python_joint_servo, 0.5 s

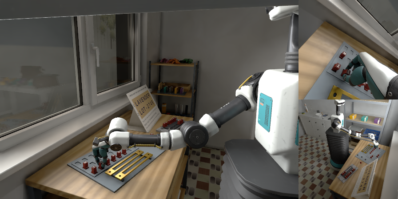R joints 54 -16 41 -35 -63 44, 702 -115 38, 0 1 -100, 89 -45 0, 6, tips 15 30 124, 16 58 126, 7 44 70, -10 40 62, -21 39 56. Torso joints 287. Base. Camera 378 619 544, 13 -96 -25, -99 -14 2
arm.servo_j([0.943, -0.273, 0.722, -0.604, -1.106, 0.767])
arm.gripper.move(0.006)
arm.move_thumb(0.015, 0.030, 0.124)
arm.move_index(0.016, 0.058, 0.126)
arm.move_middle(0.007, 0.044, 0.070)
arm.move_ring(-0.010, 0.040, 0.062)
arm.move_little(-0.021, 0.039, 0.056)
torso.move(0.287)
base.move(0.000, 0.000, 0.000)

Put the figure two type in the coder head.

arm.servo_j([0.870, -0.222, 1.066, -0.505, -1.315, 0.572])
arm.gripper.move(0.000)
arm.move_thumb(0.016, 0.035, 0.123)
arm.move_index(0.017, 0.053, 0.125)
arm.move_ring(-0.010, 0.041, 0.062)
arm.move_little(-0.021, 0.039, 0.057)
